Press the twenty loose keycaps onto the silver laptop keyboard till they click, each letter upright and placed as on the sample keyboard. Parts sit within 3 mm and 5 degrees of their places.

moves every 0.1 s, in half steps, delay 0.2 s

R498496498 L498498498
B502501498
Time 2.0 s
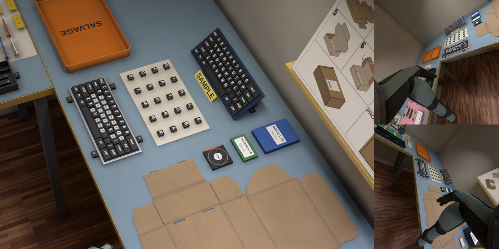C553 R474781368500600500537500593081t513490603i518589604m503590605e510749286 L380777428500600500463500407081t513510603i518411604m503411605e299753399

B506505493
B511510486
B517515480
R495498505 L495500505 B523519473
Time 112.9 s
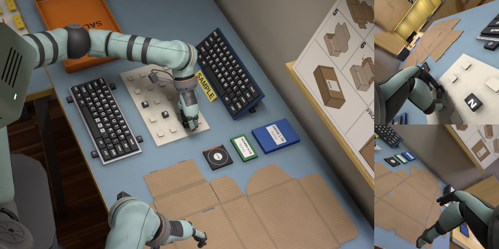C553 R515797393500600500596500526081t513490603i518589604m503590605e471758315 L523845507500600500457500590006t514476591i515450592m506464562e444805542

L498494500i500503499m500500498
L496486499
L492472501
L465466502
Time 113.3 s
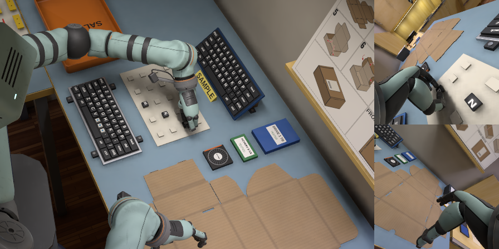C553 R515797393499600500596500526081t513490603i518589604m503590605e471758315 L523845507500600500457500590006t514475591i515450592m506463559e444805542

L425468499
L400478500
L394492501e417504542
L396498502
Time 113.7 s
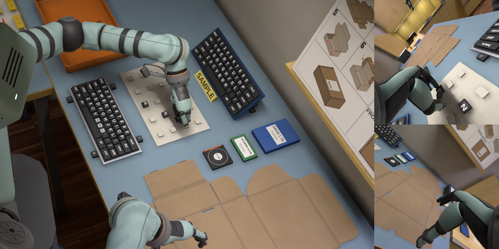C553 R515797393499600500596501526081t513490603i518589604m503590605e471758315 L515839507501600500457500590006t514475591i515450592m506463558e437803549

L398500500
L396502500
L396502500
L396504500
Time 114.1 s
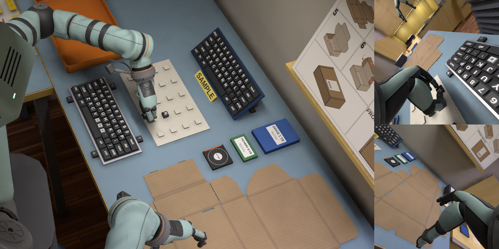C553 R514797393499600500596500526081t513490603i518589604m503590605e471758315 L492838507501600501457500590006t514475591i515450592m506463558e418801558

L396504500
L415510499e428478507
L447518501
L475520502
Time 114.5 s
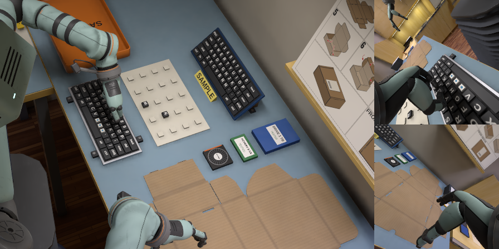C553 R514797393499600500596500526081t513490603i518589604m503590605e471758315 L470839507501600500457500590006t514475591i515450592m506463558e397795563

L490518500
L496512499
hold
hold
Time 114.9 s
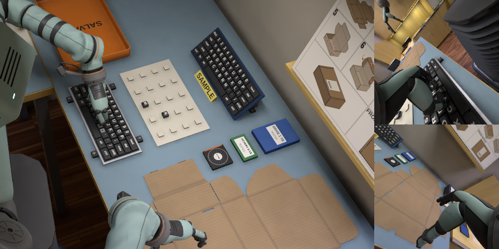C553 R515797393499600500596501526081t513490603i518589604m503590605e471758315 L463843507501600500457500590006t514475591i515450592m506463558e390795563

hold
Lt501498500m500500499
Lt500499500i500502500
Lt500501500i500499500m500500501
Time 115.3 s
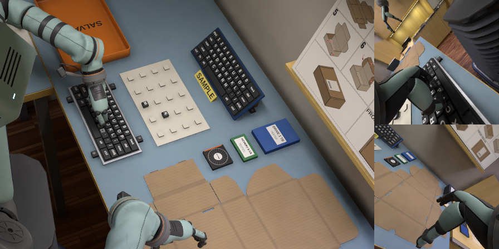C553 R515797393500600500596500526081t513490603i518589604m503590605e471758315 L463844507500600500457500590006t514475590i515450592m506463558e391795563

Lm500500501
Lt500502500i500498500
Lt500503501i500497500
Lt499505501i499496500
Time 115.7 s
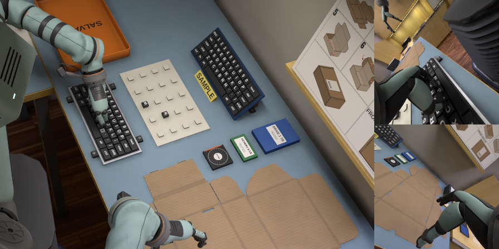C553 R515797393500600500596500526081t513490603i518589604m503590605e471758315 L463844507500600500457500590007t514475590i515448592m506463558e391795563

Lt499505501
hold
L500490500t500503501
L504476501t500503500
L530470505t501499500i500499500m500500501
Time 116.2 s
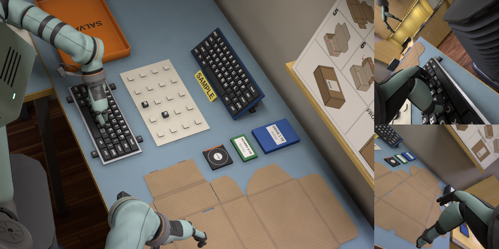C553 R514797393500600500596500526081t513490603i518589604m503590605e471758315 L463844507500600500457500590013t513479590i514445592m506463558e390795563

L567472510t501497500m500500503
L589482514i500499499
L593490515m499500503
L593496515
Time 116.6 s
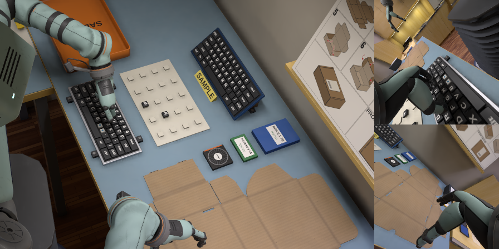C553 R514797393500600500596500526081t513490603i518589604m503590605e471758315 L470839508500600500457500590014t514480591i514444592m506464559e398795563

L591498514
L591500514
L593504517
L575512513
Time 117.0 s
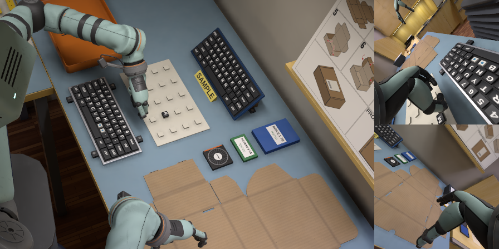C553 R515797393500600500596500526081t513490603i518589604m503590605e471758315 L492838512500600500457500590012t514478591i514443591m505464562e416800559

L546522506
L520524504
L504520503
L498512500
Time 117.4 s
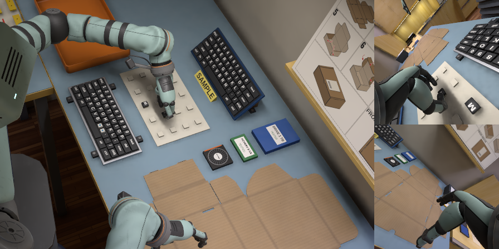C553 R515797393499600500596501526081t513490603i518589604m503590605e471758315 L508842514500600500457500590012t514478591i514443591m505464562e430803553

hold
hold
hold
Lt500496500i500505500
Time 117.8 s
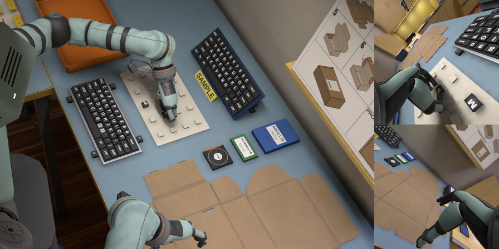C553 R514797393500600500596500526081t513490603i518589604m503590605e471758315 L509845515500600500457500590012t514478591i514443591m505464562e430805552

hold
Lt500496500
Lt500497500i500505500
Li500505500
Lt500503500i500501500
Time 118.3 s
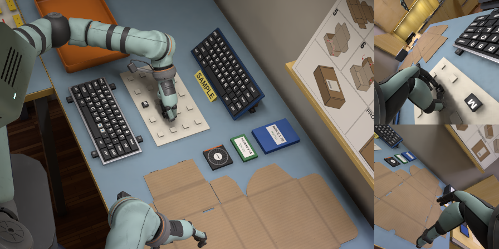C553 R515797393500600500596500526081t513490603i518589604m503590605e471758315 L509845515500600500457500590007t514475591i515447592m505464562e430805552

Lt500501498i500502498m500500499
Lt500500498m500500498
Lt500497499i500503499m500500497
hold
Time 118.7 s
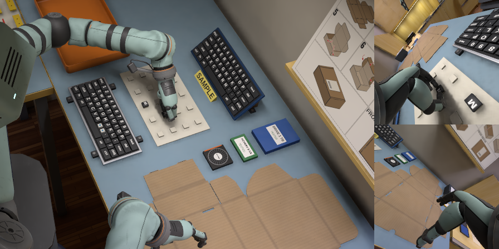C553 R515797393500600500596500526081t513490603i518589604m503590605e471758315 L509845515500600500457500590007t514476590i515449591m505464562e430805552

L498496500m500500498
L498496500m500500498
L496486499
L492472499
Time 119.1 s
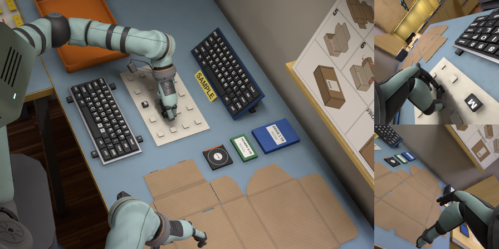C553 R514797393500600500596500526081t513490603i518589604m503590605e471758315 L509845515500600500457500590006t514475590i515450592m505464559e430804552

L467466492
L434470482e453492524
L413480476
L407490475
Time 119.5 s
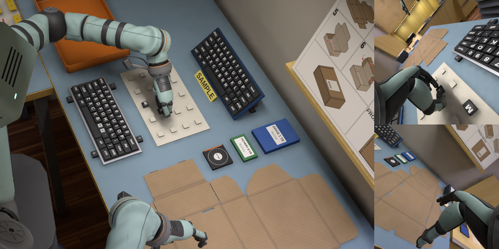C553 R515797393499600500596501526081t513490603i518589604m503590605e471758315 L504840513501600500457500590006t514475591i515450592m505464557e427802554

L407498475
L407502473
L407504475
L407504475
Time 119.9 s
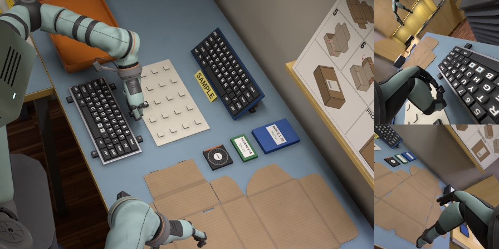C553 R514797393499600500596500526081t513490603i518589604m503590605e471758315 L484838508501600501457500590006t514475591i515450592m505464557e412800560

L425510478e446492505
L451518487e466508498
L475520493
L491518496
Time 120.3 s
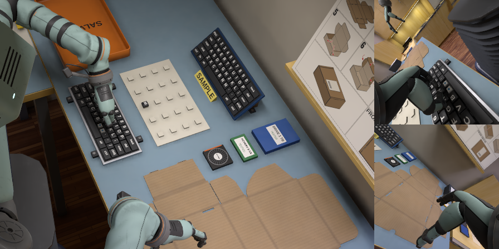C553 R514797393500600500596500526081t513490603i518589604m503590605e471758315 L466840503501600500457500590006t514475591i515450592m505464557e397796563

L498512500
hold
hold
hold
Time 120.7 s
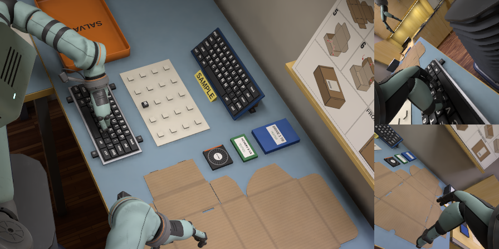C553 R515797393499600500596500526081t513490603i518589604m503590605e471758315 L465844503501600500457500590006t514474590i515449592m505464557e394798562

Lt501498500i501503499
Lt500499500i500502499
Lt500501500i500499500
hold
Lt500502500i500498500
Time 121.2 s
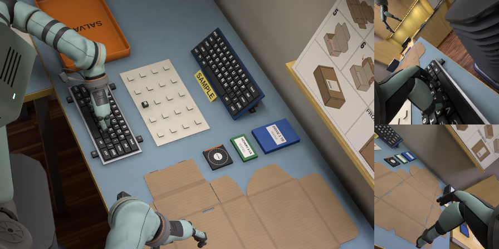C553 R515797393500600500596500526081t513490603i518589604m503590605e471758315 L465844503500600500457500590006t514474590i515449592m505464557e394798562

Lt500503501i500497500
Lt499504501i499497500
Lt499505501
Lt499505501
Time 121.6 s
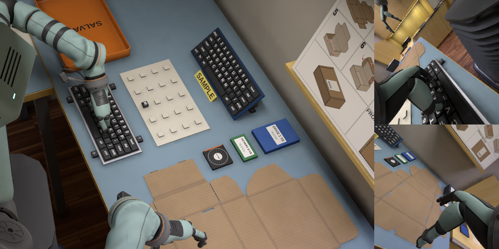C553 R515797393500600500596500526081t513490603i518589604m503590605e471758315 L465844503500600500457500590007t514475589i515447592m505464557e394798562

L500490502i500499500
L504478503t500503501
L525470517t501500501i500498500m500500501
L556472538t501498500m500500503
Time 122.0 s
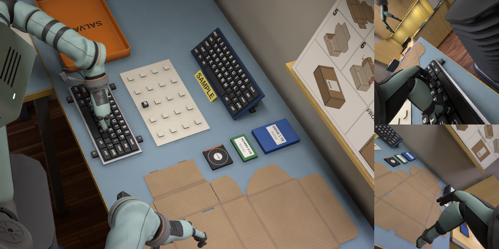C553 R514797393500600500596500526081t513490603i518589604m503590605e471758315 L465843503500600500457500590013t513480590i514445592m505464557e395797562

L572482550t501497500m500500504
L576492554
L578498554m500500502
L576504552
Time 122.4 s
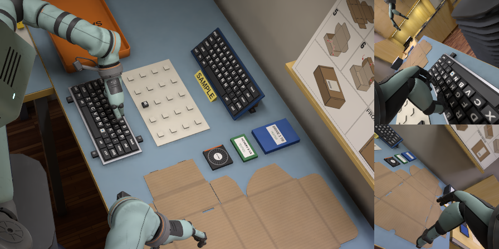C553 R514797393500600500596500526081t513490603i518589604m503590605e471758315 L476839510500600500457500590013t514479590i514443592m505464560e402796563

L562514541
L538522527
L516524513
L506518503
